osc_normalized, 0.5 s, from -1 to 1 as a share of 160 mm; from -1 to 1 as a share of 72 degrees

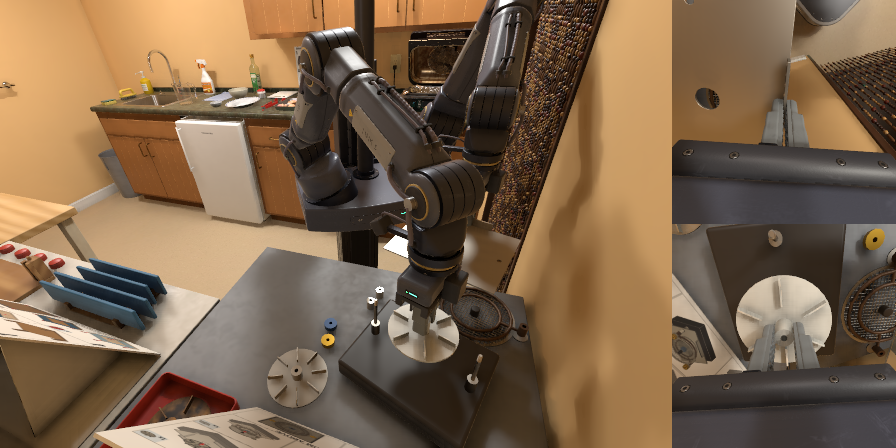R 605 -105 140, 0 0 -100, -61 79 0, 19. L 413 88 171, 0 0 -100, -62 79 0, 3. Base. Camera 884 -286 539, -82 15 -56, 22 97 -6

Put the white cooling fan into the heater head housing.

[0.006, -0.006, -0.088, 0.000, 0.000, 0.000, 1.00, 0.000, 0.000, 0.000, 0.000, 0.000, 0.000, 1.00, 0.000, 0.000, 0.000]
